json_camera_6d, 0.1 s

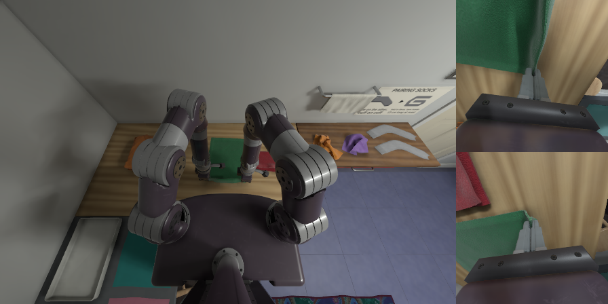R 92 148 835, 0 50 86, -9 86 -50, 5. L -115 141 839, 0 51 86, -8 86 -51, 5. Base. Head 0 60. Camera 1657, 0 -50 -87
{"right": {"position": [0.092, 0.148, 0.835], "rotation": [0.996, 0.079, -0.047, -0.092, 0.860, -0.502], "gripper": 0.005}, "left": {"position": [-0.115, 0.141, 0.839], "rotation": [0.997, 0.066, -0.036, -0.075, 0.855, -0.513], "gripper": 0.005}, "base": [0.000, 0.000, 0.000], "head": [0.000, 1.049]}

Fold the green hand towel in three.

{"right": {"position": [0.093, 0.127, 0.837], "rotation": [0.996, 0.074, -0.056, -0.092, 0.855, -0.510], "gripper": 0.000}, "left": {"position": [-0.113, 0.120, 0.841], "rotation": [0.997, 0.070, -0.030, -0.075, 0.850, -0.521], "gripper": 0.000}, "base": [0.000, 0.000, 0.000], "head": [0.000, 1.049]}
